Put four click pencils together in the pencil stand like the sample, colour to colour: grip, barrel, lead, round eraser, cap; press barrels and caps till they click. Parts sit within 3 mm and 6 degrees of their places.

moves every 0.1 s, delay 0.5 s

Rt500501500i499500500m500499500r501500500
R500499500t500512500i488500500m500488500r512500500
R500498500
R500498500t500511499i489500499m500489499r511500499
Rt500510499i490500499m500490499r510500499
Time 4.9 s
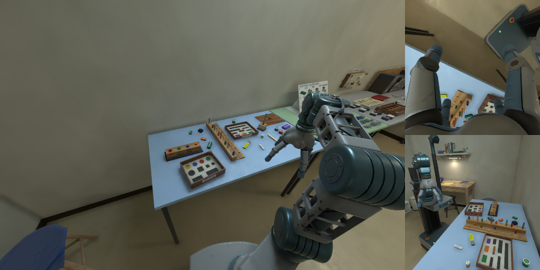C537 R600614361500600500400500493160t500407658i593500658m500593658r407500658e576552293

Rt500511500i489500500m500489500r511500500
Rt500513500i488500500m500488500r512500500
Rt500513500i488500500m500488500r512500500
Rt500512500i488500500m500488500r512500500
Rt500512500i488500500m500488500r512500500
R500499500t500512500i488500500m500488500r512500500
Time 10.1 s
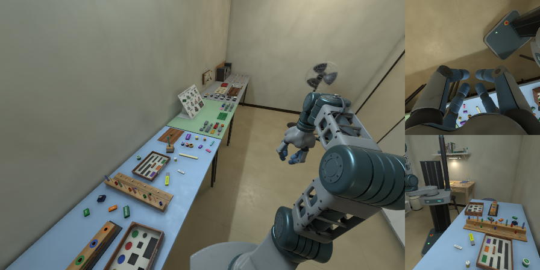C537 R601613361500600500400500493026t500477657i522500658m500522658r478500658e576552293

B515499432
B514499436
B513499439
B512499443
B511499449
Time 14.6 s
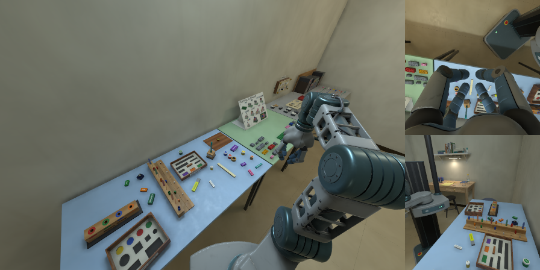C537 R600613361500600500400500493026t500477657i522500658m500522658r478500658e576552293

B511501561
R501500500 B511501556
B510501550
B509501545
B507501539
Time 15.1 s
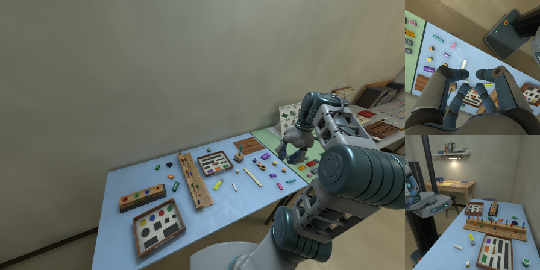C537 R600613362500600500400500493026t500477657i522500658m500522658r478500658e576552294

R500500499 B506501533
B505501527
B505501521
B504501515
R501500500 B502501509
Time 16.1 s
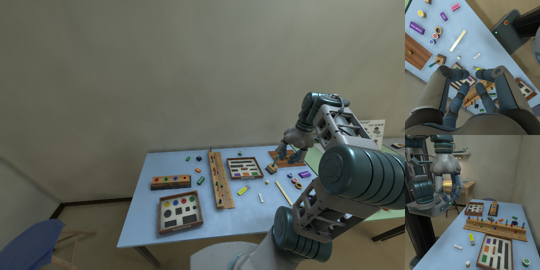C537 R600613361500600500400500493026t500477657i522500658m500522658r478500658e576552293

R500500501 B500500500
R498501506500501500500
R494503516500504500500
R489505527500506500500
R484508538500508500500e502503531
R478511547500511500500e501506539
R470516554500513500500e497509546
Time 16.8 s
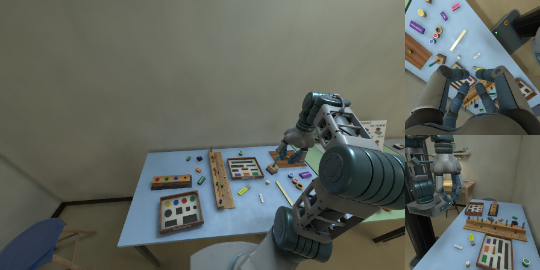C537 R600613362500600500400500493026t500477657i522500658m500522658r478500658e576552294

R461521559501514500500e491513552
R453526561501515500500e485517554
R446531561501516500500e480521556
R439536558501517500500e475525556
R433540552501517500500e470529551
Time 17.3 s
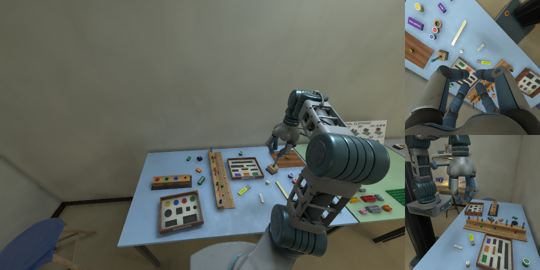C537 R592617380500600500400500508026t500477657i522500658m500522658r478500658e576555313

R430542545501516500500e466532545
R431542537501515500500e464533539
R435541529501515500500e465532532
R441538521501513500500e468530524
R449533514501511500500e472526516
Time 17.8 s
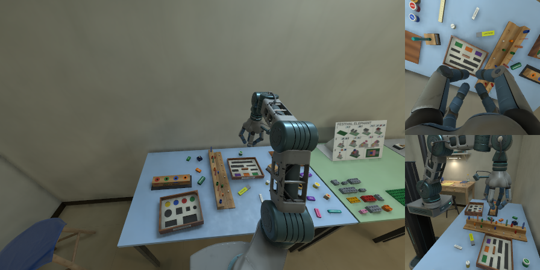C537 R565633411500600499407500536026t500477657i522500658m500522658r478500658e564567342

R459527509501508500500e477522511
R471519505501506501500e486515507
R483511503501503501500e493509503
hold
hold
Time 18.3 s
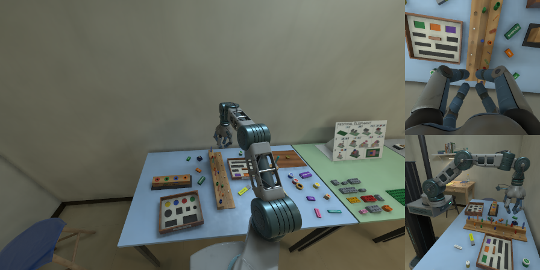C537 R531654427500600499419501559026t500477657i522500658m500522658r478500658e546584359

hold
hold
R500500500
hold
hold
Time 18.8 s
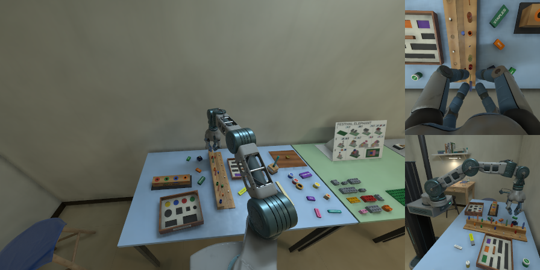C537 R520662429500600500424500565026t500477657i522500658m500522658r478500658e542589361

R501508501
R502517501
R502524502
R502526502
R502526503
R502526503
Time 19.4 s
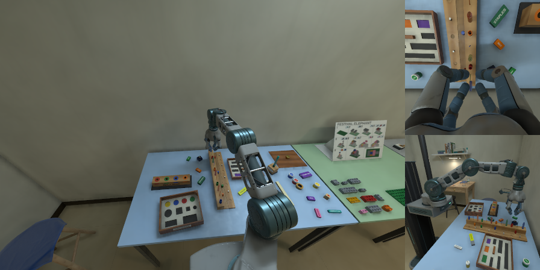C537 R520663430500600500424500565026t500477657i522500658m500522658r478500658e542589361

R502526502
R501525501
R501521501
R500515501
R500508500
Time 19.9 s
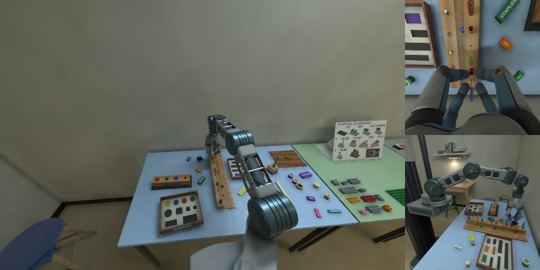C537 R522676431500600500424500565026t500477657i522500658m500522658r478500658e542594364

hold
R500500500
hold
Rt500505500i495500500m500495500r505500500
hold
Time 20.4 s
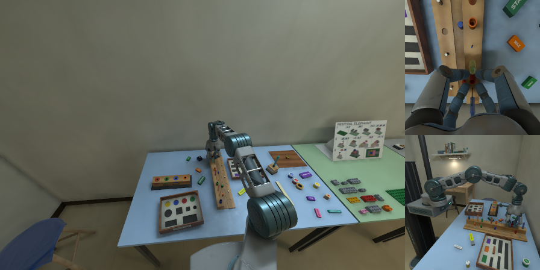C537 R522686431500600500424500565026t500477657i522500658m500522658r478500658e541599365

Rt500505500i495500500m500494500r506500500
Rt500505500i494500500m500494500r506500500
Rt500505500i494500500m500494500r506500500
Rt500505500i494500500m500494500r506500500
Rt500501499i497500498m500497498r503500498
Rt500504498i493500496m500493496r507500496
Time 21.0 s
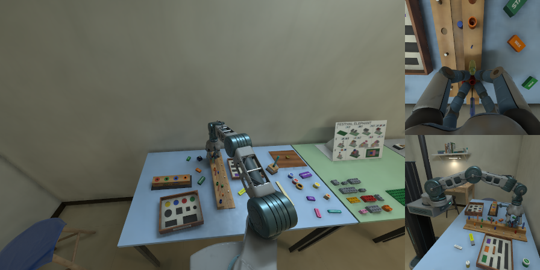C537 R522686431500600500424500565017t500482657i518500658m500518658r482500658e541599365

Rt500507496i488500493m500488493r511500493
Rt500508496i487500493m500487493r513500493
hold
Rm500488494
hold
hold
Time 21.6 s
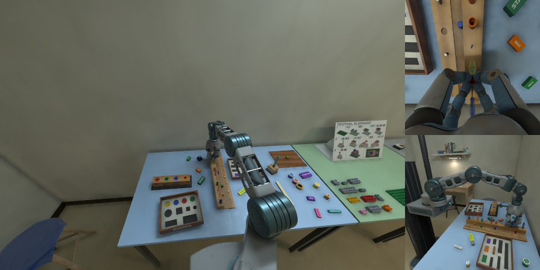C537 R522686431500600500424500565010t500485658i515500658m500514658r486500658e541599365

R500489500
R499477499
R493465496e499485493
R485461492e496484490
R472468486
R461481480
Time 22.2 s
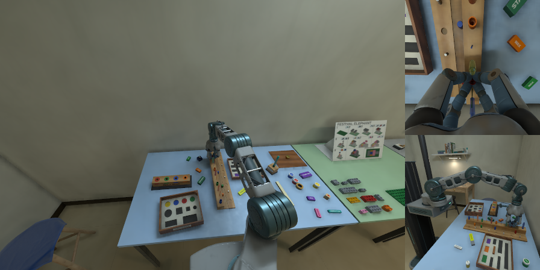C537 R522685431500600500424500565009t500486657i514500657m500514657r486500657e541598365

R453492476
R453497476
R453500476
R453501476
R453500476e476499491
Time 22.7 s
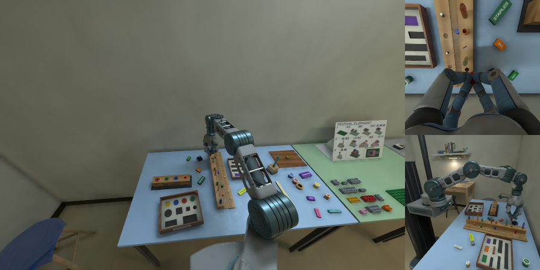C537 R513669427500600500424499565009t500486657i514500657m500514657r486500657e537589360

R453500476e476502491
R453501476e475502491
R453501476e473502492
R453500476e472502492
R453500476e472506492
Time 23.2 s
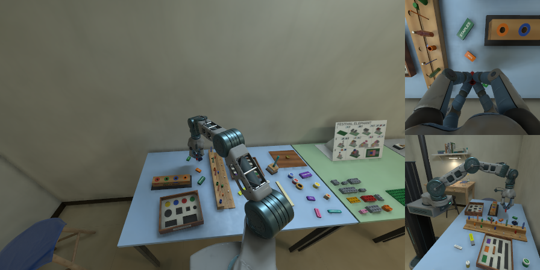C537 R488668414500600500424500565009t500486657i514500657m500514657r486500657e525586354

R453500476e471506492
R453501476
R453501476
R454502477
R458504479
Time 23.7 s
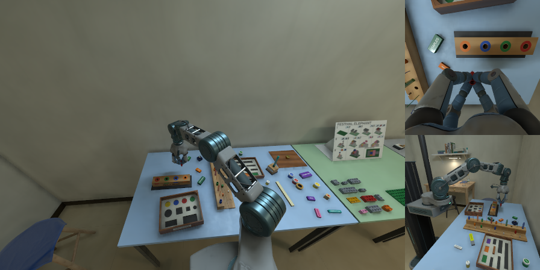C537 R463668402500600500424500565009t500486657i514500657m500514657r486500657e510588350

R465507482
R477511488
R488512494
R496508498
hold
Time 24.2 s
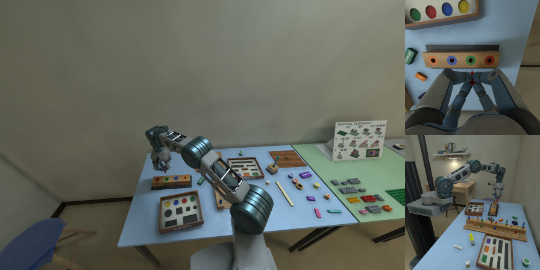C537 R438669389500600500424500565009t500486657i514500657m500514657r486500657e493592345

R500500500
hold
hold
hold
hold
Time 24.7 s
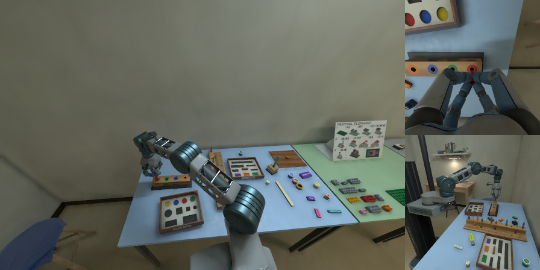C537 R430673385500600500424500565009t500486657i514500657m500514657r486500657e488595344

hold
R501505499
R502510498
R502512499
R501511500500501500500
R500510500500504500500e500508501
R500508500500508500500
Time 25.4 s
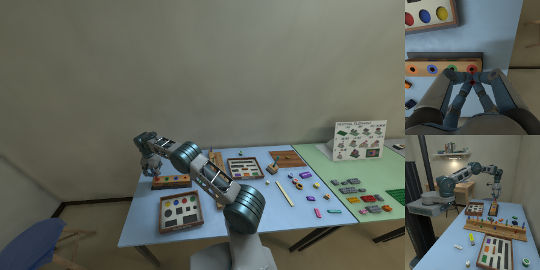C537 R430674385500600500424500565009t500486657i514500657m500514657r486500657e488595344

R500506500500513500500
R500504500500517500500
R500505500500517500500
R500506500500515500500
R500507500500510500500
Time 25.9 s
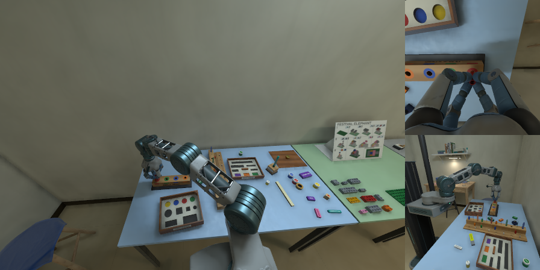C537 R430679384500600500427500568009t500486657i514500657m500514657r486500657e488598344

R500508500500506500500
R501508500
R501507500500501500500
R500504500
R500501500
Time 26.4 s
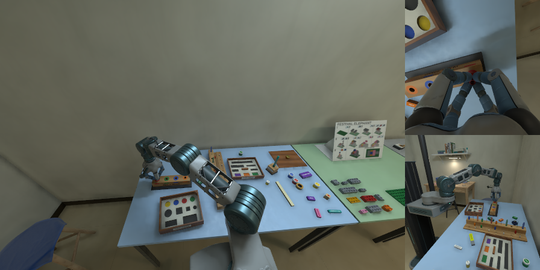C537 R430682384500600500448500585009t500486657i514500657m500514657r486500657e487598345

hold
hold
Rt500503498i494500497m500494497r506500497
Rt500501500i501500500m500501500r501500500
Rt500498500i502500500m500502500r498500500
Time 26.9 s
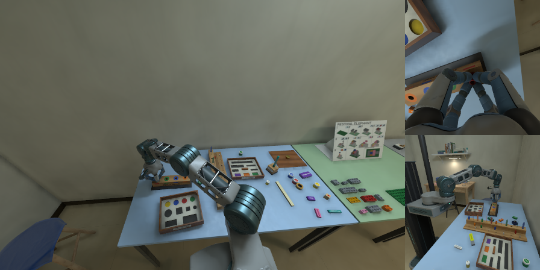C537 R430685384500600500451500587009t500486657i514500657m500514657r486500657e487600345

Rt500496500i504500500m500504500r496500500
Rt500492500i507500500m500508500r492500500
Rt500492500i507500500r492500500
Rt500496500i507500500m500507500r494500500
Ri504500500m500505500r498500500
R500493500i501500500
R501481500i499500500m500501500
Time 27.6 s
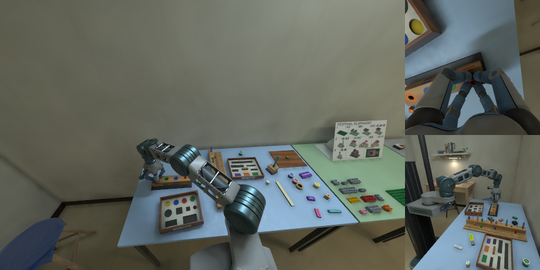C537 R430685384500600500451500587014t500483657i517500657m500516657r484500657e487599345

R511472499500499500500m500498500
R528469498500497500500
R544474497500496500500e541473494
R553483496500495500500e546475493
R556493495500494500500e546478492
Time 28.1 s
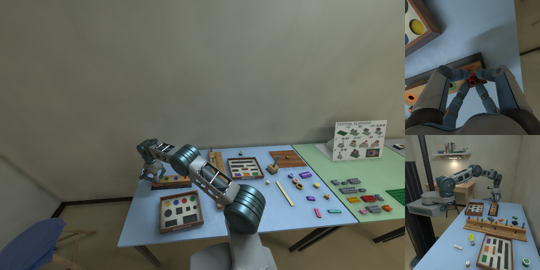C537 R430683384500600500451500587028t500477657i524500657m500525657r478500657e487598344

R557497495499494500500
R558498495499494500500
R558499495499494499500
R557499495500494499500
R557499495500494500500
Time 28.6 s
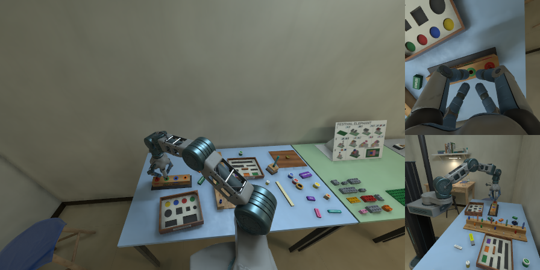C537 R449671383500600501445499584026t500477657i523500657m500523657r478500657e507584341

R558499495499494500500
R558499495499494499500
R557499495500494499500e536491486
R557499495500494499500
R555499496500495500500
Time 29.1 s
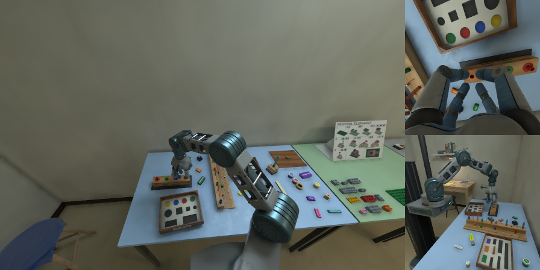C537 R480671380500600501436499577026t500477657i523500657m500522657r478500657e530574334

R550500496499495500500
R541501497499496500500
R528504498500497499500
R515506499
hold
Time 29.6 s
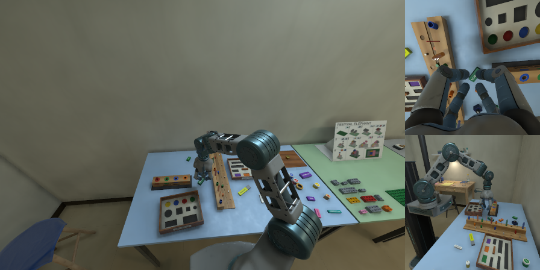C537 R510671377500600501428499569026t500477657i523500657m500522657r478500657e549568327

hold
R500500500
hold
hold
hold
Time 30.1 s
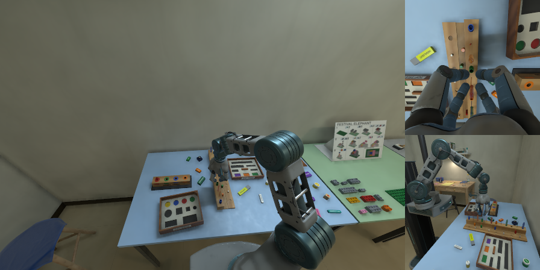C537 R526672376500600500424500565026t500477657i523500657m500522657r478500657e556566324

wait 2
R500509500
R500518500
R500524500
R500525500
R501522500
R500516500
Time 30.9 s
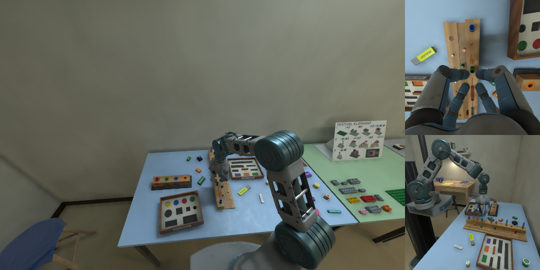C537 R526673376500600500424500565026t500477657i523500657m500522657r478500657e556567325

R500508500
R500503500
hold
hold
Rt500504500i495500500m500495500r505500500
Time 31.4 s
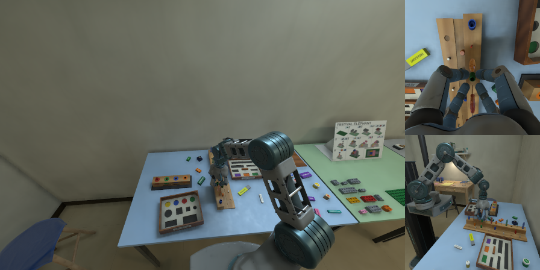C537 R526685376500600500424500565026t500477657i523500657m500522657r478500657e553572330

hold
Rt500504500i495500500m500495500r505500500
Rt500504500i495500500m500495500r505500500
Rt500504500i495500500m500495500r505500500
Rt500504500i495500500m500495500r505500500
Rt500504500i497500500m500495500r503500500
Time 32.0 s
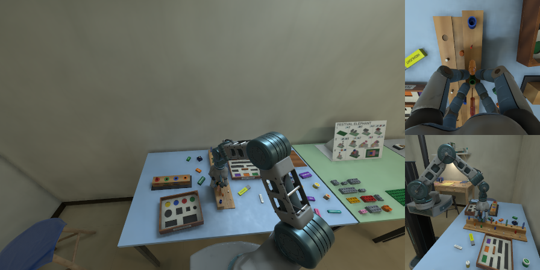C537 R526686376500600500424500565020t500480657i520500657m500520657r481500658e553572330

Rt500501499i496500498m500497498r504500498
Rt500504497i492500495m500492495r509500495
Rt500507496i487500493m500488493r513500493
Rt500507496
hold
hold
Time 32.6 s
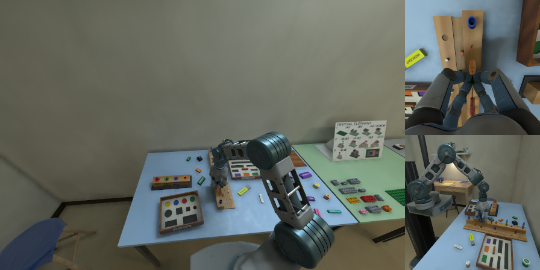C537 R526686376500600500424500565011t500485658i515500658m500515659r485500658e553572330

R500489500t500506497
R499476500e507493489
R492465501
R483461502
R467470504
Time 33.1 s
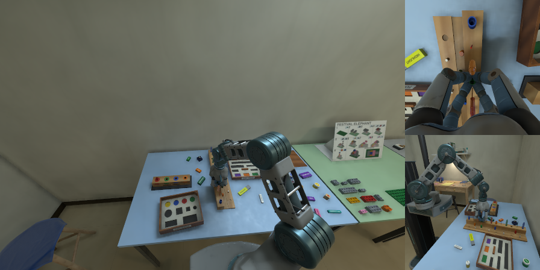C537 R526686376500600500424500565009t500486656i514500657m500514657r486500657e553572330

R455482505499500500500
R448492506
R447498506
R447500506
R447501506
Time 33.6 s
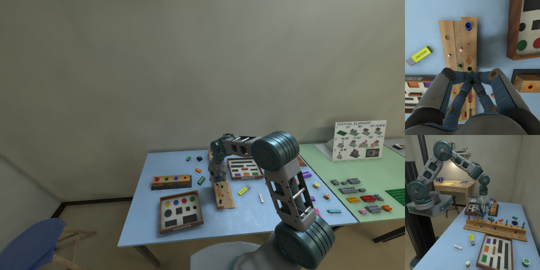C537 R521671377500600501424500565009t500486656i514500657m500514657r486500657e553567325

R447501506e466515513
R447501506e466518512
R448501506
R447501506
R447501506
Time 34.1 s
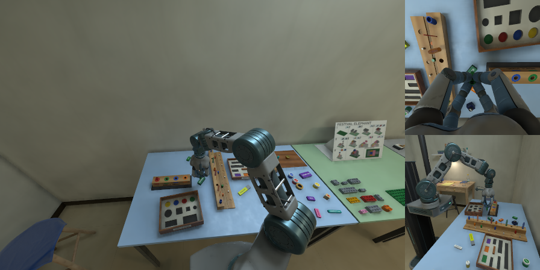C537 R494668380500600500424500565009t500486656i514500657m500514657r486500657e536571333

R448501506
R453504505
R460508504
R474512503
R487512502
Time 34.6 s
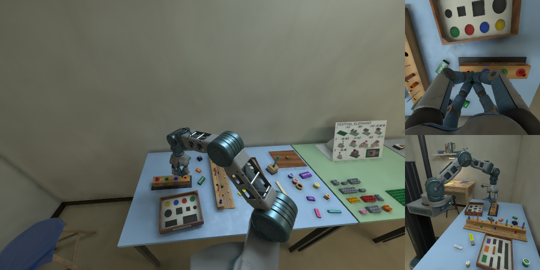C537 R466668383500600499424501565009t500486656i514500657m500514657r486500657e516580340

R495508501
hold
hold
hold
hold
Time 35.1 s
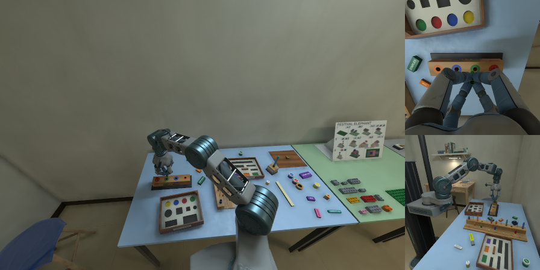C537 R446672385501600499424501565009t500486656i514500657m500514657r486500657e501588344

Rt500505498r513500493
hold
hold
R500504501
R500509502
R500512501
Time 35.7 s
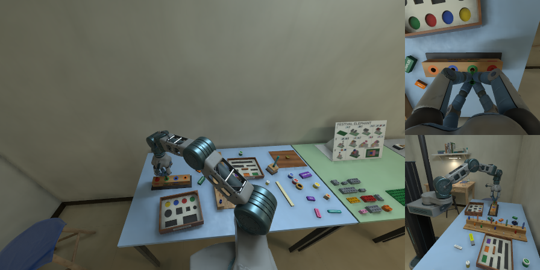C537 R445673385500600500424500565009t500486656i514500657m500514657r486500657e501589344

R500512500
R500510499500504500500
R500508500500508500500e501506500
R500506500500513500500
R501505500500517500500
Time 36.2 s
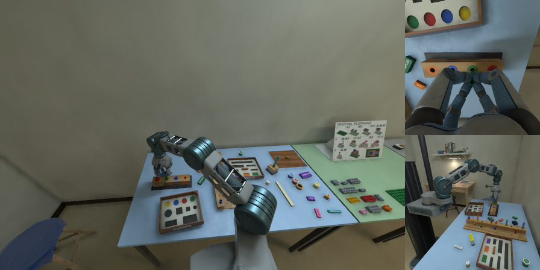C537 R445676386500600500424500565009t500485657i514500657m500513657r487500657e500590344

R501505500500517500500
R501506500500515500500
R500507500500510500500
R500509500500506500500
R500509499
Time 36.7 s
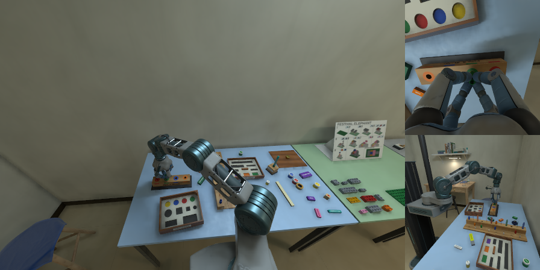C537 R445680386500600500434500575009t500485657i514500657m500513657r487500657e499592345

R500507499500501500500
hold
hold
Rt500504498i491499495m500492496r509499495
Rt500501500i497500499m500497499r503500499
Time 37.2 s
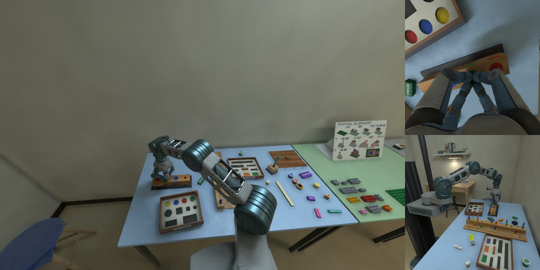C537 R445684386500600500451500587009t500485657i514500657m500513657r487500657e499594345

Rt500499500i501500500m500501500r499500500
Rt500497500i503500500m500503500r497500500
Rt500495500i505500500m500505500r495500500
Rt500492500i508500500m500508500r491500500
Rt500495500i506500500r493500500
Rm500504500r496500500
R500498500i501500500
R500488500
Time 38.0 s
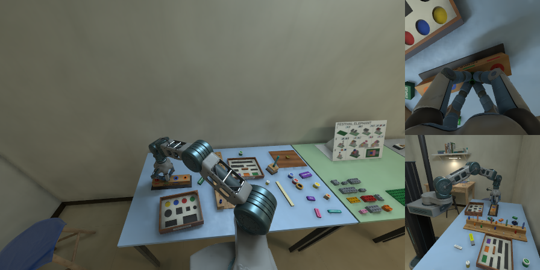C537 R445685386500600500451500587013t500483657i516500658m500515657r484500658e499594345

R503477499
R516470493500498500500
R531470487500496500500t500500501
R543478482500495500500e540472483
R548488479500495500500e543477481
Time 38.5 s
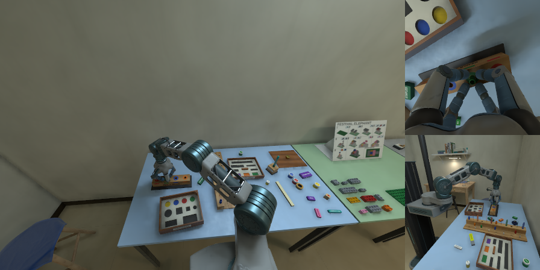C537 R445685386500600500451500587026t500477657i523500658m500522657r477500658e499593345

R550495477499494500500
R551498477499494500500
R551499478499494499500
R550499478499494499500
R550499478499494499500
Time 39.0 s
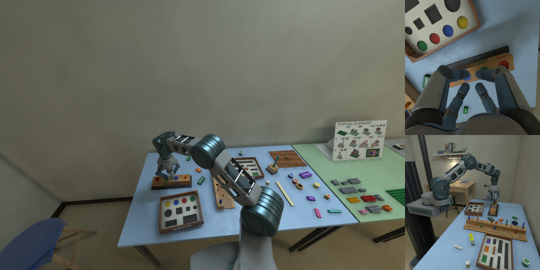C537 R459672380500600501446499584026t500477658i523500658m500522657r477500658e515580337

R551499477500494500500
R551499477500494500500
R550498478499494499500
R550499478499494499500
R549499478499494499500
